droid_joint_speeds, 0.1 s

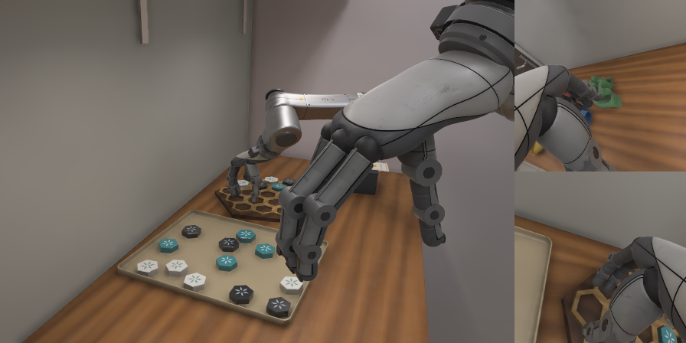R joints -2 73 4 85 -141 72 -115, 486 -712 61, 0 -1 -100, 41 -91 1, 49, tips 13 19 134, 26 83 135, 7 84 135, -11 43 71. L joints 87 41 -64 119 61 -98 92, 613 5 351, 0 0 -100, -100 0 0, 104, tips 9 10 133, 25 -112 135, 6 -113 135, -11 -113 131. Torso joints 777. Base. Camera 793 254 514, -31 -88 -36, -95 32 4

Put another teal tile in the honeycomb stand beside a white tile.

[0.11, -0.08, -0.17, 0.50, -0.13, 0.15, 0.12, 0.53, 0.000, 0.000, 0.000, 0.000, 0.000, 0.000, 0.000, 0.000, 0.000, 0.000, 0.000, 0.000, 0.01, 0.00, 0.01, -0.01, 0.01, 0.00, -0.01, 0.00, 0.000, 0.000, 0.000, 0.000, 0.000, 0.000, 0.000, 0.000, 0.000, 0.000, 0.000, 0.000, -0.007, 0.000, 0.000, 0.00]
